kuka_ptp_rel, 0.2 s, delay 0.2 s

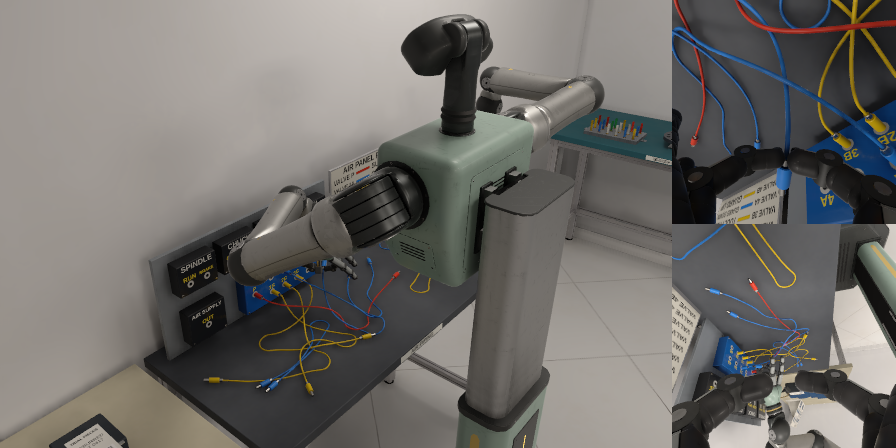R joints 67 102 -70 100 -82 39 -81, 344 -496 333, 8 57 -82, -99 14 0, 16, tips 0 -18 129, 23 101 130, 0 16 131, -23 102 129. L joints 54 13 -71 88 -71 -37 3, 503 -89 134, 18 -32 -93, 81 59 -5, 1, tips 0 12 129, 23 -89 139, 0 -7 130, -23 -86 141. Torso joints 875. Base. Camera -527 971 1077, 60 -65 -47, -74 -67 -2

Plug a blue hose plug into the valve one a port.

R: PTP_REL {A1 0.04, A2 0.05, A3 0.04, A4 0.11, A5 -0.02, A6 0.00, A7 0.08}
L: PTP_REL {A1 4.55, A2 1.30, A3 -6.04, A4 2.10, A5 -1.19, A6 0.17, A7 19.16}
L: GRIP(0.0)
L: SET_thumb({thumb_x 0.0, thumb_y -1.0, thumb_z 0.1})
L: SET_index({index_x 0.0, index_y 1.5, index_z 0.7})
L: SET_middle({middle_x 0.0, middle_y 2.1, middle_z -1.8})
L: SET_ring({ring_x 0.0, ring_y 2.0, ring_z 1.1})
